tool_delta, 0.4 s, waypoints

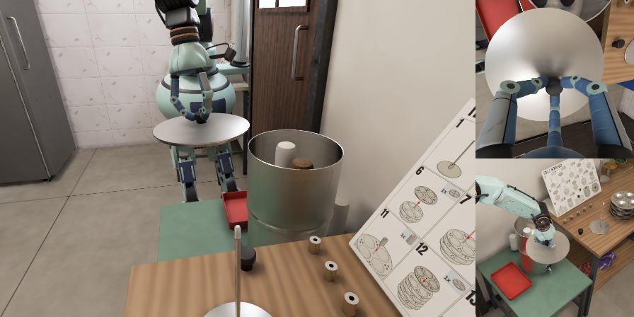R -85 204 617, 17 96 -21, -41 -13 -90, 22, tips 0 -20 145, 16 10 144, -16 9 144. Base. Camera 1179, 0 46 89, 100 0 0

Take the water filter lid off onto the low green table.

R437511541501500493485t500523487i472483479m529483478
